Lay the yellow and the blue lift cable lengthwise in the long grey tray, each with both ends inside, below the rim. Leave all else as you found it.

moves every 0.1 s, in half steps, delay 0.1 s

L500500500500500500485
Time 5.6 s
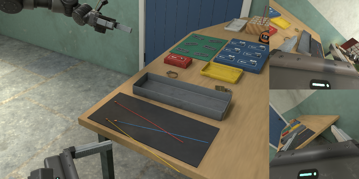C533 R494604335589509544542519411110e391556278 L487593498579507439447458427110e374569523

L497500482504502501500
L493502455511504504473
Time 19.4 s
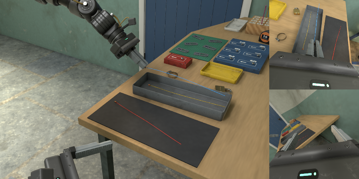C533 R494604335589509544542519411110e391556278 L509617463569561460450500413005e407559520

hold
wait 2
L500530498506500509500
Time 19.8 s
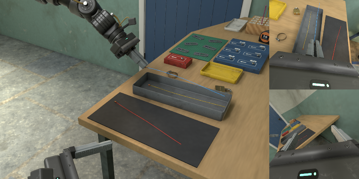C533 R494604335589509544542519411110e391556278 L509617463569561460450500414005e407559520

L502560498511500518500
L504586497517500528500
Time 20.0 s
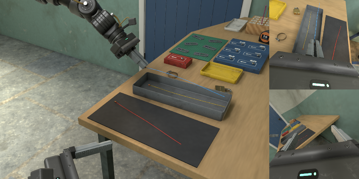C533 R494604335589509544542519411110e391556278 L509618463568562461450500414005e408559520

L504592499519500531500
L502584498517500528500
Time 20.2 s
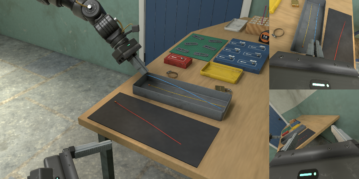C533 R494603335589509544542519411110e391556278 L509626463563569464450500414005e412559516

L500568500514500522500
L498546500
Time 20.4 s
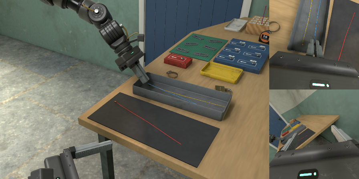C533 R494604335589509544541519411110e391556278 L510634463555577468450500414005e418558510

L498528502503500506511
hold
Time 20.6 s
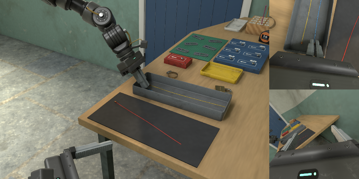C533 R494604335589509544541519411110e391556278 L510639463551580470449500414005e421558506

hold
L500500500
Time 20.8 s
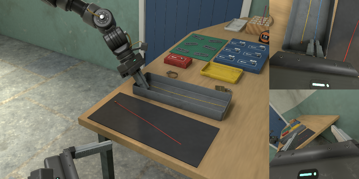C533 R494604335589509544542519411110e391556278 L509641463551581470450500414013e421558505

hold
hold
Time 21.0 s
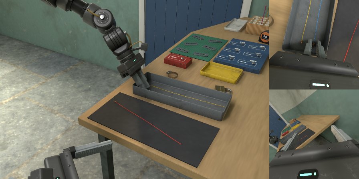C533 R494604335589509544542519411110e391556278 L509641463551581470450500414016e421558505

L498480500
L498456500500500498500
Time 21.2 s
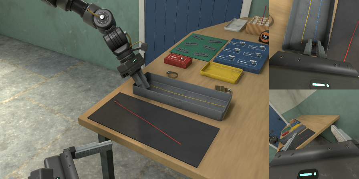C533 R494604335589509544542519411110e391556278 L509641463551581470450500414016e421558505

L496428503496500490500e471496545
L491414506492500485540
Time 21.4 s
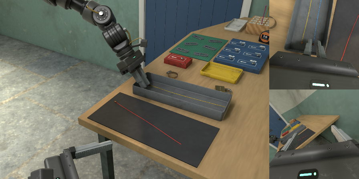C533 R494604335589509544542519411110e391556278 L509636463552580470450500414016e421558508

L484408511489500484540
L480410513489500484540
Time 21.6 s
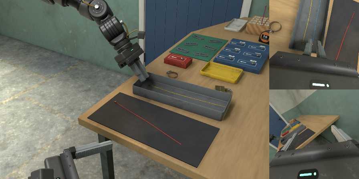C533 R494604335589509544542519411110e391556278 L508628463556576468450500414021e417557513

L478424514492500485540
L478442512492500487534
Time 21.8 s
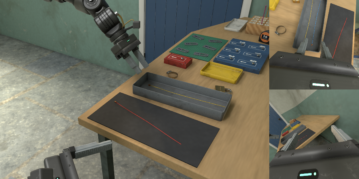C533 R494604335589509544542519411110e391556278 L506619465560572466450500413050e412556519

L485464507
hold
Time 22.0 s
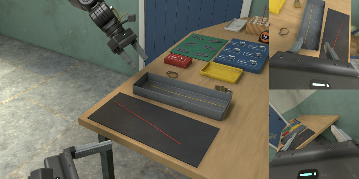C533 R494604335589509544542519411110e391556278 L504614466563569464450500413077e408556523

hold
hold
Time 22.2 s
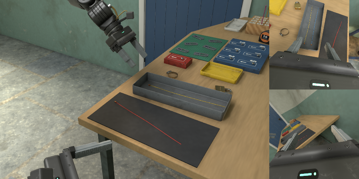C533 R494604335589509544542519411110e391556278 L504613466563569464450500413077e407556525

L500500500
hold
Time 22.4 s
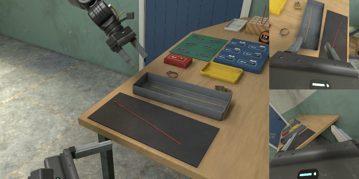C533 R494604335589509544542519411110e391556278 L504613466563569464450500413077e407556525

hold
hold
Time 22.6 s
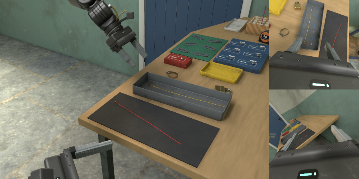C533 R494604335589509544542519411110e391556278 L504613466563569464450500413077e407556525

hold
hold
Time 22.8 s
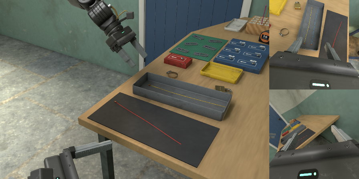C533 R494604335589509544542519411110e391556278 L504613466563569464450500413077e407556525

hold
hold
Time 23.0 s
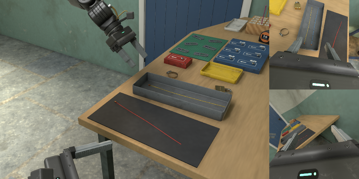C533 R494604335589509544542519411110e391556278 L504613466563569464450500413077e407556525

hold
hold
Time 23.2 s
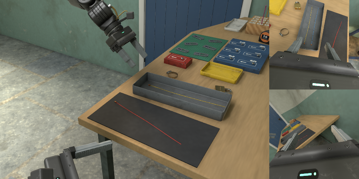C533 R494604335589509544542519411110e391556278 L504613466563569464450500413077e407556525

hold
hold
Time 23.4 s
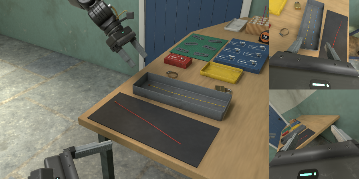C533 R494604335589509544542519411110e391556278 L504613466563569464450500413077e407556525

done
